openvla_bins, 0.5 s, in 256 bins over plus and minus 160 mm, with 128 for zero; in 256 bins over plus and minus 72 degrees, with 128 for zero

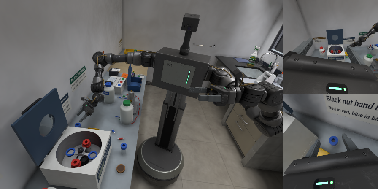R -474 174 1101, -69 72 -1, -53 -50 68, 72. L 213 -4 566, -100 -2 2, 3 -25 97, 110. Base. Camera 940, 7 -83 -56

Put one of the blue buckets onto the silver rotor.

109 170 147 128 128 128 167 128 128 128 128 128 128 255 128 128 128
